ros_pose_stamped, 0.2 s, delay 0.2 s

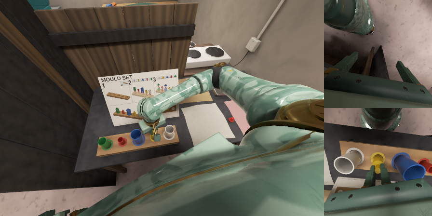R 328 -97 97, -1 1 -100, -3 100 1, 14. L 171 327 65, 0 0 -100, 1 100 0, 110. Base. Head -28 55. Camera 115 -33 627, 50 -26 -82, -46 -89 0
right_pose: {position: {x: 0.3283, y: -0.0967, z: 0.0971}, orientation: {x: 0.016, y: -1.000, z: -0.006, w: 0.003}}
right_gripper: {position: 0.0143}
left_pose: {position: {x: 0.1711, y: 0.3270, z: 0.0649}, orientation: {x: -0.004, y: -1.000, z: 0.002, w: 0.000}}
left_gripper: {position: 0.1100}
base: {forward: 0.0000, left: 0.0000, turn_left: 0.000}
head: {pan: -0.483, tilt: 0.964}

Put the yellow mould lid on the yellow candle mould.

right_pose: {position: {x: 0.3285, y: -0.0963, z: 0.0865}, orientation: {x: 0.016, y: -1.000, z: -0.006, w: 0.002}}
right_gripper: {position: 0.0003}
left_pose: {position: {x: 0.1713, y: 0.3272, z: 0.0647}, orientation: {x: -0.004, y: -1.000, z: 0.002, w: 0.000}}
base: {forward: 0.0000, left: 0.0002, turn_left: 0.000}
